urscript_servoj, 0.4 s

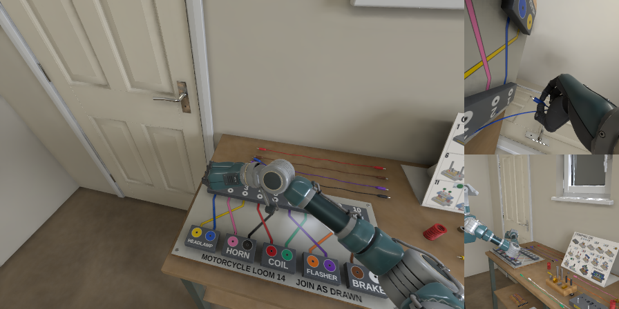R joints 50 24 -64 101 80 -37 -98, 521 176 960, 68 57 -46, -64 77 1, 0, tips 18 35 106, 19 54 108, 6 45 63, -10 44 56, -22 41 51. Torso joints 706. Base. Camera 134 18 1431, 70 18 -69, 24 -97 0
servoj([0.8680, 0.4194, -1.1137, 1.7644, 1.3926, -0.6460, -1.7175])
rq_move(255)
set_thumb([0.018, 0.035, 0.106])
set_index([0.019, 0.054, 0.108])
set_middle([0.006, 0.045, 0.063])
set_ring([-0.010, 0.044, 0.056])
set_little([-0.022, 0.041, 0.051])
set_torso([0.706])
set_base([0.000, 0.000, 0.0000])

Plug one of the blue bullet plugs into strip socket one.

servoj([0.8551, 0.4174, -1.1185, 1.7526, 1.3975, -0.6367, -1.7401])
set_thumb([0.019, 0.041, 0.103])
set_index([0.020, 0.048, 0.105])
set_ring([-0.010, 0.044, 0.055])
set_little([-0.021, 0.041, 0.051])
set_base([0.000, 0.000, 0.0002])
